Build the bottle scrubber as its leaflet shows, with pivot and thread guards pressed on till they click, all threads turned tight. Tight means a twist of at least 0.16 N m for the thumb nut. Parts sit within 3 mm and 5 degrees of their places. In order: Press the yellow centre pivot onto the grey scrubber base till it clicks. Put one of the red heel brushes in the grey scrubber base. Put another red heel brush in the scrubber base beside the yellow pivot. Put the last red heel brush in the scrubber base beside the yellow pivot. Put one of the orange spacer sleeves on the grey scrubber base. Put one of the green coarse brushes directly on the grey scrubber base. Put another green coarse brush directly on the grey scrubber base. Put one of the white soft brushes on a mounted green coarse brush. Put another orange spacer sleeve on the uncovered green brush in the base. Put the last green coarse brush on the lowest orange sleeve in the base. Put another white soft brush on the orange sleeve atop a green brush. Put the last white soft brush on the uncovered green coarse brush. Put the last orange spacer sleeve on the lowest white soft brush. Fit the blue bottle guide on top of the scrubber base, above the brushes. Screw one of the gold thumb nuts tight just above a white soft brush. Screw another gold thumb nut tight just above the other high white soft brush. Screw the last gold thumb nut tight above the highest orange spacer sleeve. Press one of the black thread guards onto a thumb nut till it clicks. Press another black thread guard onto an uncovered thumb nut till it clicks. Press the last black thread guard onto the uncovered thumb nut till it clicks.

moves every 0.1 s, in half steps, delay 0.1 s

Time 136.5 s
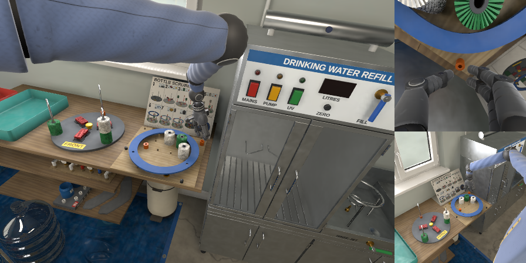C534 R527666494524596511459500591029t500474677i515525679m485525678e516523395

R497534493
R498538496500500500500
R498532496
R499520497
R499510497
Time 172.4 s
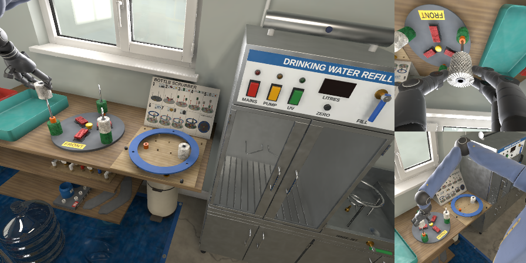C534 R331611488509588547402500519047t500464676i515534678m485534678e417486447

hold
R497502498
R497508498502500501500
R496510499
R496510499
R496510499
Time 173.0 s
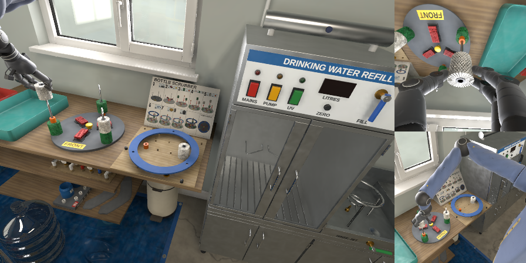C534 R330613488509588547402500519047t500464676i515534678m485534678e417487448

R498510499t500515496i500489497m500488498
R498510499
R499508497
R498508496
R497510498
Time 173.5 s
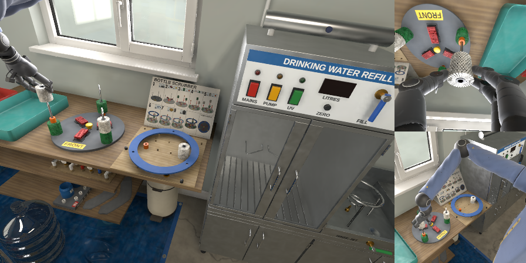C534 R330615488509588548402499519047t500464676i515534678m485534678e416489448

R498510499
R499508497
hold
R498502496
hold
hold
